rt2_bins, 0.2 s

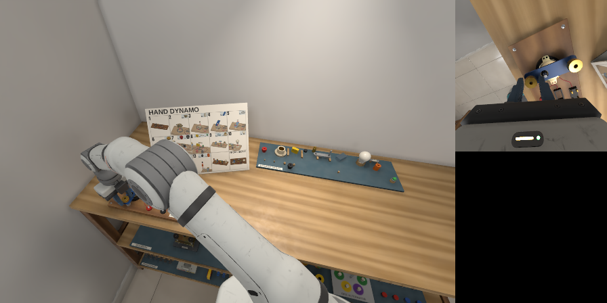R 324 640 63, 0 0 -100, 95 -31 0, 31. Base. Camera 3 169 730, 69 16 -71, 23 -97 0

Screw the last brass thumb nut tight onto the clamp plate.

0 128 128 128 128 128 128 254 128 128 128
